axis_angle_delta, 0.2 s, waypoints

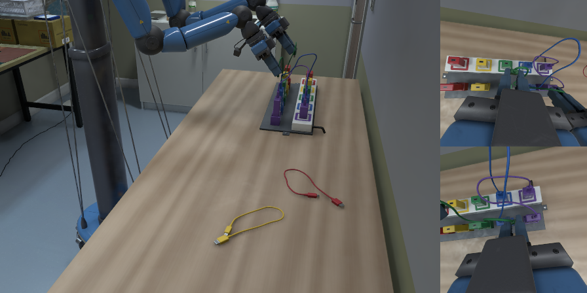R 590 23 1033, 59 1 -80, 3 -100 0, 12. L 627 153 1078, 66 -13 -74, -13 -99 6, 16. Base. Camera 725 -1372 1478, -21 85 -48, 97 24 0

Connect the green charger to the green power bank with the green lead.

right position: 0.7 0.5 0.2; rotation: 0.03 0.03 -1.00 1.4; gripper: 0.0
left position: 2.7 0.3 -3.8; rotation: 0.34 -0.26 0.90 3.6; gripper: 0.0
base: 0.0 0.0 0.0
